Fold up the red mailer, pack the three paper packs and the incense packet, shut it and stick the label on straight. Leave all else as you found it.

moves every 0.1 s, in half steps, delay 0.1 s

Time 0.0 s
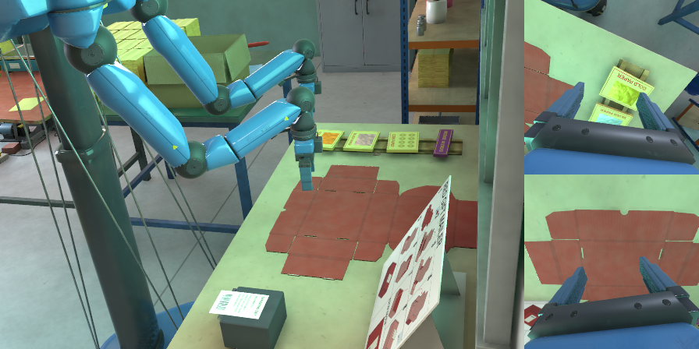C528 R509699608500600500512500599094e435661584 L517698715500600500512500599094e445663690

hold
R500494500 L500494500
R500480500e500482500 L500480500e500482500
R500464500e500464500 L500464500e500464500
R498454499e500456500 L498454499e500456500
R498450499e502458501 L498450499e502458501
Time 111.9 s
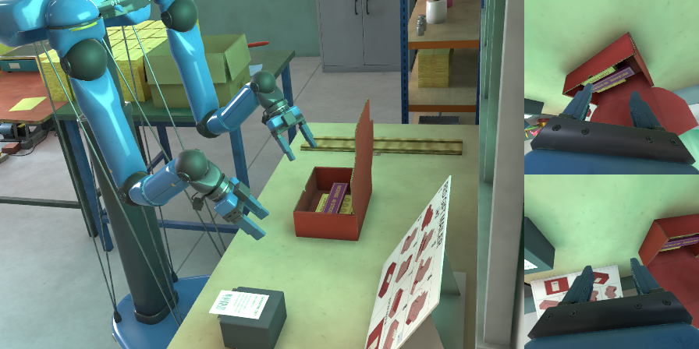C528 R481694551562579505507488599066e392685598 L509691638541582460584483551067e435688702

R596480522499446485500 L554484575460464515500
R590476516496448488500 L558484562463468514500
R584474509493448489500 L568484548478500507500
R579474505493446491500 L576484536493534495500
R575472504493446491500 L582484521502550490500
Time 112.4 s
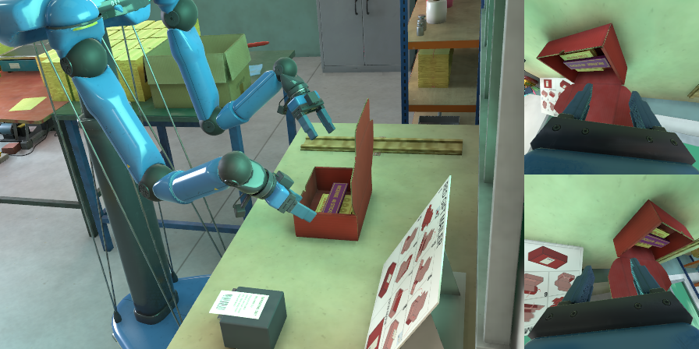C528 R506688556560572535456493590066e411676585 L526687655538573443576510564067e437688707

R571472503493446491500 L579486510502552488500
R564474500493450491500 L573486503502548490500
R558476500492456493500 L566486501502544490500
R539482499495468496500 L568484501502544490500
R515490501 L571484503502548490500
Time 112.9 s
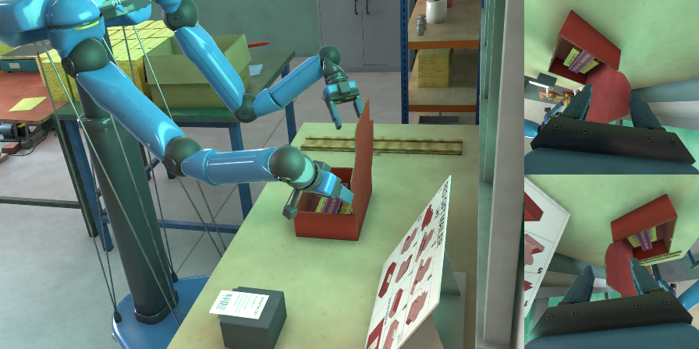C528 R525682556544571555420503560066e434652572 L547683657515571431597501522067e465679706

R502498501 L554488503501536492500
L523494502501516496500
hold
R496498501499500497500
hold
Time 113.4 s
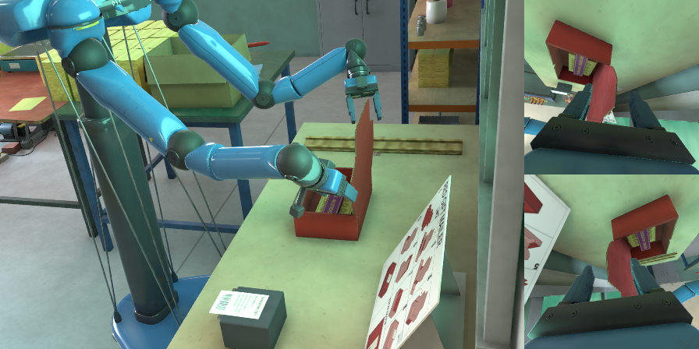C528 R525681556542571556418503558066e437648570 L557681658503571430600497501067e481669706

R500500500500500500500
hold
hold
hold
hold
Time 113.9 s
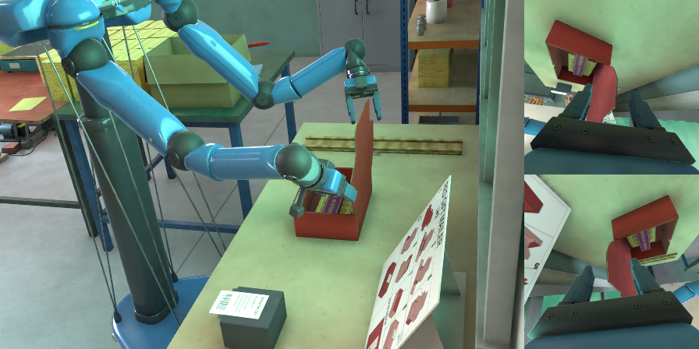C528 R525681556542571556418503557066e436648570 L557681657503571430600497501067e481669706

R495498502
R495496502
hold
hold
R501502503 L499502497
